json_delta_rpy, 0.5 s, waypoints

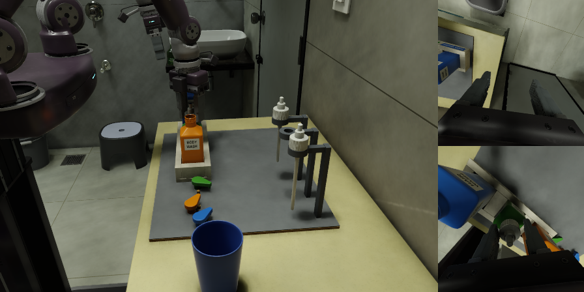R 404 32 1055, 2 0 -100, 77 -63 2, 46. L 305 333 1158, 14 2 -99, -9 100 0, 73. Base. Camera 423 -841 1420, 5 88 -47, 100 -7 -2

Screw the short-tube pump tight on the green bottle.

{"right": {"position": {"x": -0.2, "y": 0.2, "z": 0.2}, "rotation": {"roll": -1.5, "pitch": 0.1, "yaw": 45.4}}, "left": {"position": {"x": -0.1, "y": 0.0, "z": 0.0}}, "base": {"forward": 0.0, "left": -0.2, "turn_left": 0.0}}
